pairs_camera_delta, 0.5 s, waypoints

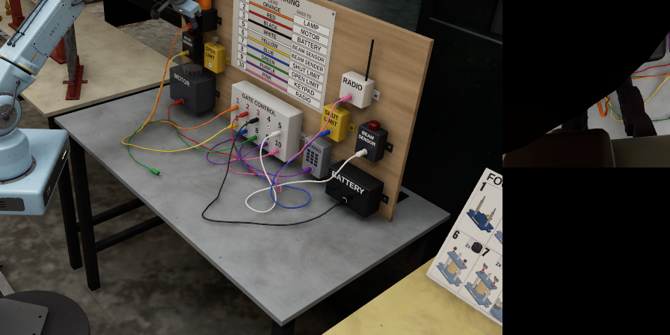R -203 -474 1929, 26 63 73, 65 45 -62, 24. Base. Camera 1004, 5 -84 -55

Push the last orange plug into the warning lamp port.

position x=-8 y=-7 z=-10 rotation rx=+0.0 ry=+0.2 rz=+0.0 grip=+1 | base forward=+0 left=+0 turn_left=+0.0
